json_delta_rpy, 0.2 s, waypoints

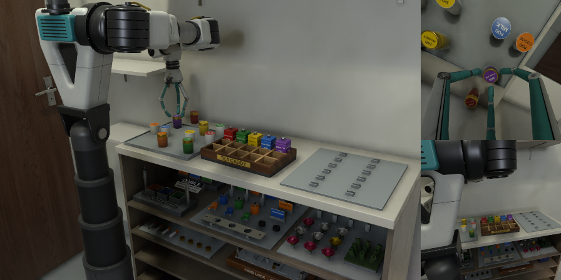R 596 127 73, 0 -1 -100, 8 100 -1, 50, tips 0 -31 200, 27 16 200, -27 16 200. Base. Camera -755 -974 604, 77 53 -36, 55 -83 -4

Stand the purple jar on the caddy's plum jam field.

{"arm": {"position": {"x": 0.3, "y": -0.7, "z": -9.6}, "rotation": {"roll": 0.4, "pitch": -0.3, "yaw": 0.0}, "thumb": {"thumb_x": 0.0, "thumb_y": 1.4, "thumb_z": 0.0}, "index": {"index_x": -1.3, "index_y": -0.5, "index_z": 0.0}, "middle": {"middle_x": 1.4, "middle_y": -0.9, "middle_z": 0.0}}, "base": {"forward": 0.0, "left": 0.5, "turn_left": 0.0}}
